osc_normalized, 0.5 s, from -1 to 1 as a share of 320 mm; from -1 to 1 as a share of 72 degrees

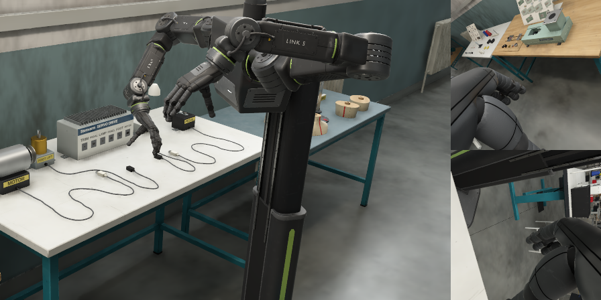R 299 -230 174, 43 34 -84, -76 63 -13, 81, tips 13 -10 103, 18 89 104, 3 90 105, -11 90 102, -24 88 86. L 369 432 525, 0 0 -100, -100 0 0, 81, tips 13 10 103, 18 -89 104, 3 -90 105, -11 -90 102, -24 -88 86. Base. Camera 762 1580 936, -36 -86 -37, -93 35 9

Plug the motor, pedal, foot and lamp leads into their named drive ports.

[-0.348, -0.426, -0.082, -0.345, 0.014, 0.509, -1.00, 0.000, 0.000, 0.000, 0.000, 0.000, 0.000, 0.000, 0.000, 0.000, 0.000, 0.000, 0.000, 0.000, 0.000, 0.000, -0.001, -0.001, 0.000, 0.000, 0.000, 0.000, -1.00, 0.000, 0.000, 0.000, 0.000, 0.000, 0.000, 0.000, 0.000, 0.000, 0.000, 0.000, 0.000, 0.000, 0.000, 0.000, 0.000, 0.000, 0.000]
